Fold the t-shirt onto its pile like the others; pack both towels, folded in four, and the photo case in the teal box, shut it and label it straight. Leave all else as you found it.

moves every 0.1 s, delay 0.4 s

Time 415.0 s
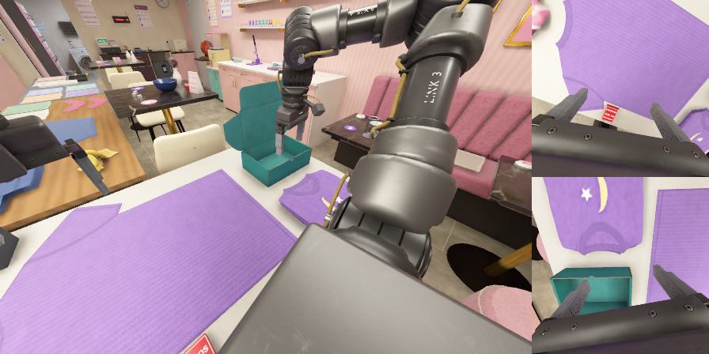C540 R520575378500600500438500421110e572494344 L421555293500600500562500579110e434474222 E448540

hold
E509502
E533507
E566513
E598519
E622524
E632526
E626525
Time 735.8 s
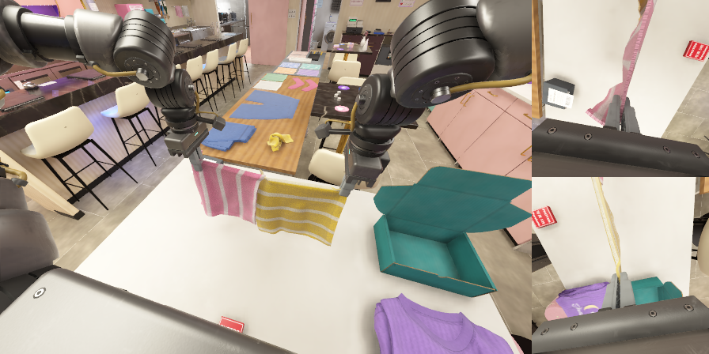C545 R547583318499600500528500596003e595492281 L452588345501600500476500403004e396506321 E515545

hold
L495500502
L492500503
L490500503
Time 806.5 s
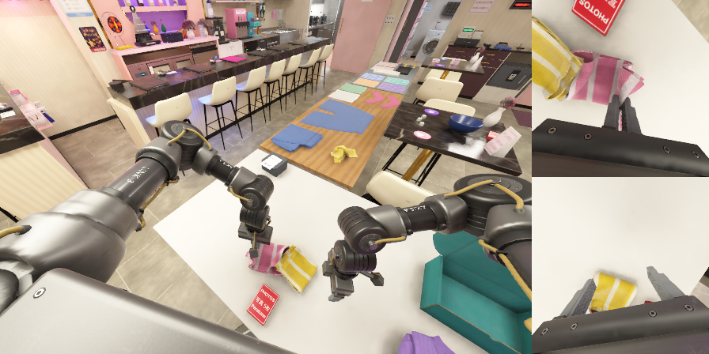C545 R553664291500600500484500401090e608571299 L492668322497600501403497525006e448568344 E515545

L516510496502500510500e549497481
L515510497503500510500e543500480
L513510497503500510500
L510511498502500509500
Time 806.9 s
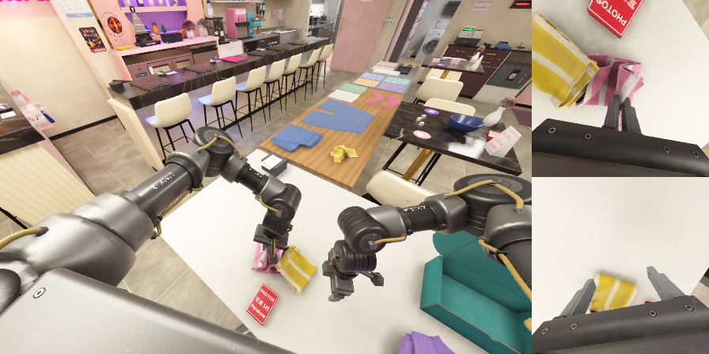C545 R552664291500600500484500401090e607571299 L501670320484599504404483524006e467570340 E515545

L508509498502500508500
L504506499
hold
hold
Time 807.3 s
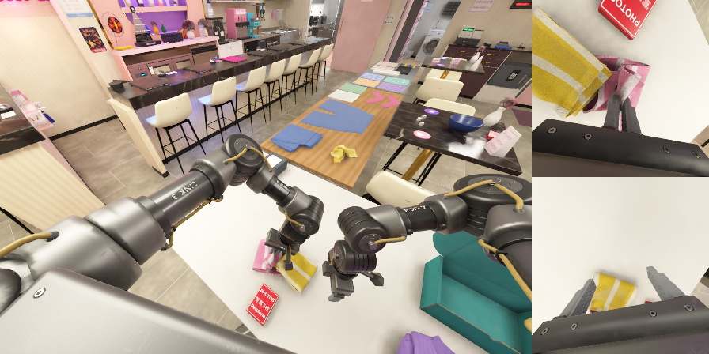C545 R552664291500600500484500401090e607571299 L507675319470595507408470523006e484571332 E515545

hold
hold
L500500500500500501500
L499500500
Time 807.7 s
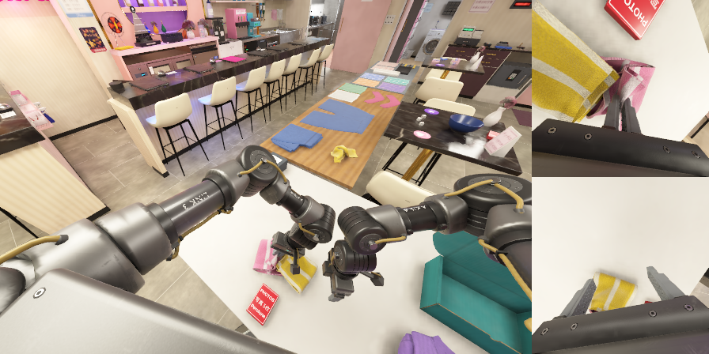C545 R552664291500600500484500401090e607570299 L510677319464593509410463523006e491574327 E515545

hold
hold
hold
R501500499500502501500 L503499499500500500510
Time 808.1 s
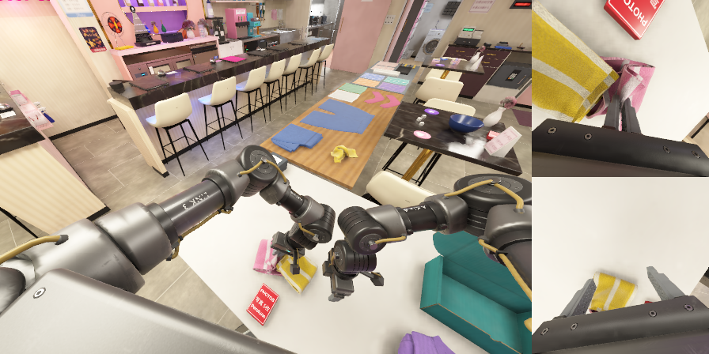C545 R552664291500600500484500401090e607570299 L510677319464593509410463523006e491574327 E515545

R503500497501503502500 L506498498500500500525
R505500496501505503500 L508496498
R505500497502505503500 L508495498500500500527
R503500498502506503500 L507494498
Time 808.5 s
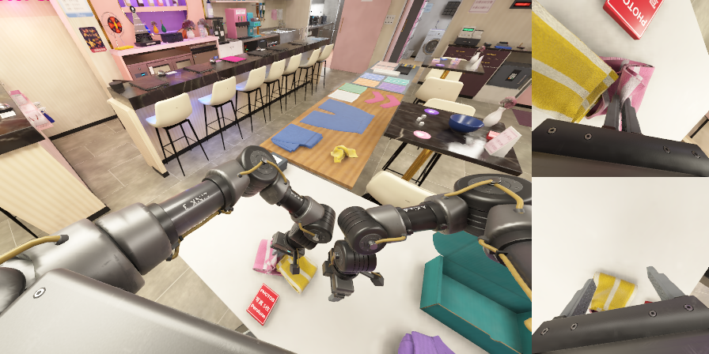C545 R552664291500600500484500401090e607570299 L509677319463593509410462523006e491574327 E515545

R501500498501506504500 L507493498500500499512
R501500498501507504500 L508491498500500497500
R502500498502507505500 L509490498499500495509
R501499499502507505500 L508488498498500493500
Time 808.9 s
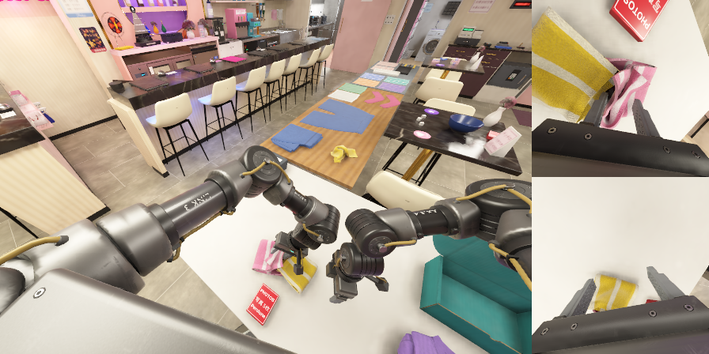C545 R554664290496600502477501403090e611571297 L512676318463593509410462523044e493573326 E515545

R500499500501507505500 L505485499498500491507
R499500501501506504500 L499482501497500489500
R497500501501506503500 L491481502497500487504
R496500502501505502500 L483478504496500486500
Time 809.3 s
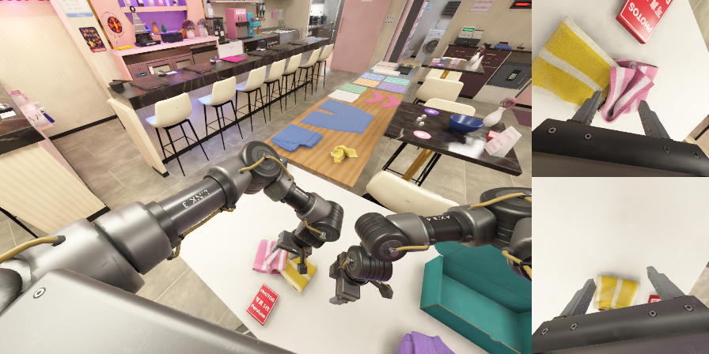C545 R555664289490599505468502405090e617573293 L516672317468594508408467523065e493571326 E515545

R495499503500504502500 L480477504496500485500
L486484503497500490500
L494494501
hold
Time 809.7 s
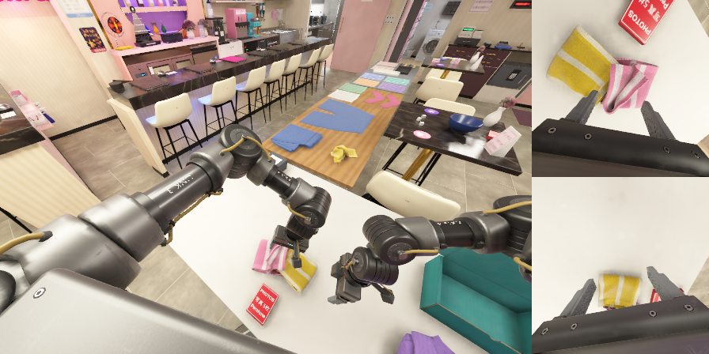C545 R554664290486599508460501409090e621574289 L514665317483599504405483524076e482565334 E515545

L502500500500500500500
hold
R499500500 L499500500
hold
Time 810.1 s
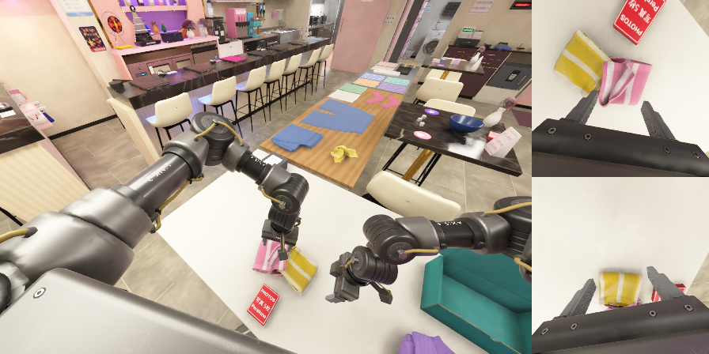C545 R554664290484598508457500410090e622575288 L510660318495600501403495525076e467561341 E515545

R499500500
R499500500 L500500499
R498500500
L499500500
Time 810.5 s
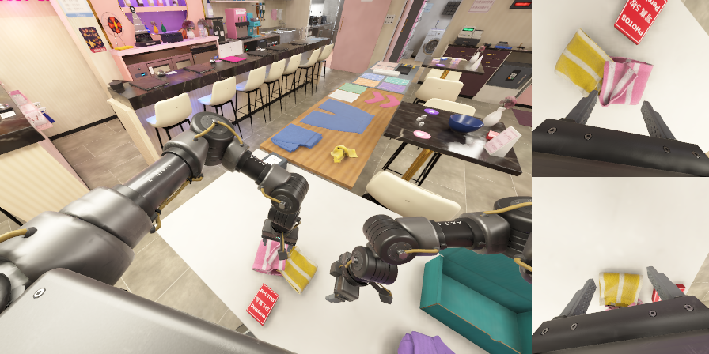C545 R553664290484598508457500410090e622575289 L510660318495600501403495525076e466561341 E515545

hold
L499500500
hold
L497505496501500503500
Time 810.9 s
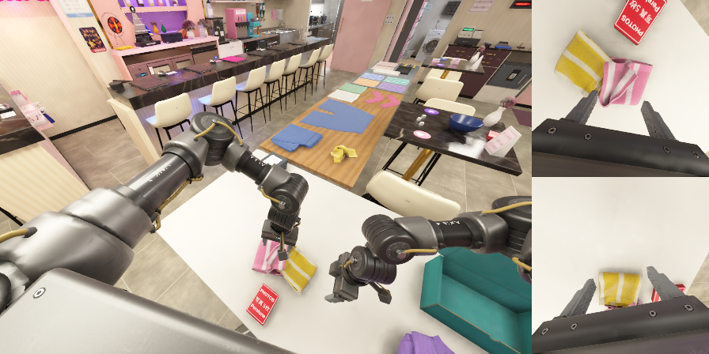C545 R552664290484598508457500410090e621575289 L510660318495600501403495525076e466561341 E515545

L490516490502500508500
L487525487502500511500e526516489
L491529491503500511500
L497526496503500509500
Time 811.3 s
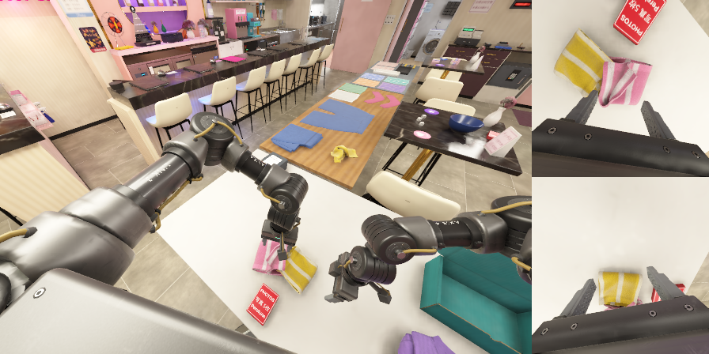C545 R553664290484598508457500410090e621575289 L510660318495600501403495525076e466561341 E515545

L502520498502500506500
L508512498501500504500
L516505496
L524501494
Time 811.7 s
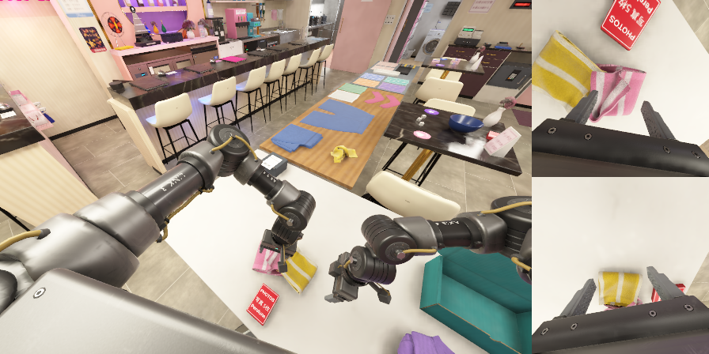C545 R553664290484598508457500410090e621575289 L506670315481598505405481524076e475566338 E515545

L529499493
L529499493
L527498494
L521494495500500499500
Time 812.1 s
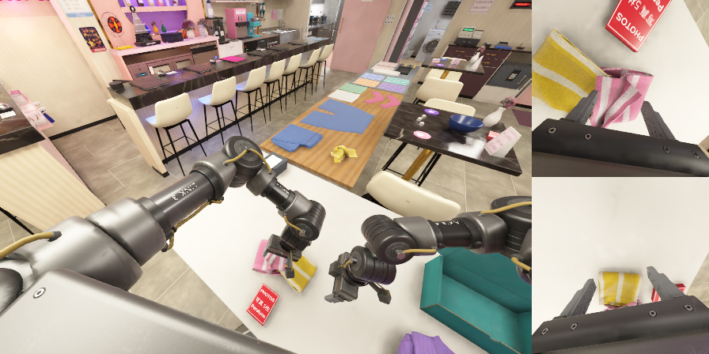C545 R553664290484598508457500410090e621575289 L510674313476597506406475524076e483572333 E515545

L512488497499500497500
L503480499498500493500
L498472501498500489500
L497472501498500489500
